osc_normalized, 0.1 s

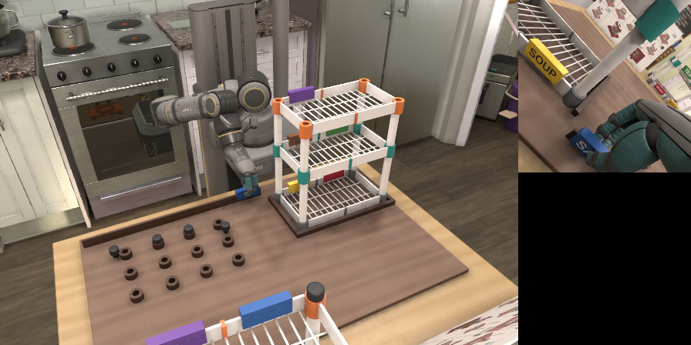R 386 -168 40, 0 0 -100, 100 -2 0, 8, tips 13 27 104, 20 48 106, 5 48 106. Base. Camera 1145 -474 663, -75 33 -57, 43 90 -3

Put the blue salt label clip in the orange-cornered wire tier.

[-0.003, -0.003, 0.056, 0.000, 0.000, 0.000, 1.00, 0.000, 0.000, 0.000, 0.000, 0.000, 0.000, 0.000, 0.000, 0.000, 0.000, 0.000, 0.000]
